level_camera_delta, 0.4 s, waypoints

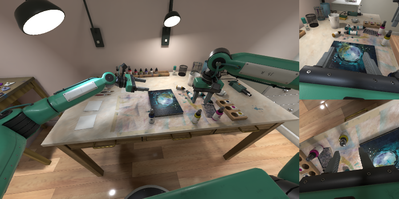R 255 340 379, -1 100 0, -99 -1 12, 48. L -27 336 523, 91 32 28, 25 14 -96, 72. Base. Camera 501, 0 66 75, 100 0 0

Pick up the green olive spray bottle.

R508507495499599500500 L530517534490475478500 B500500500
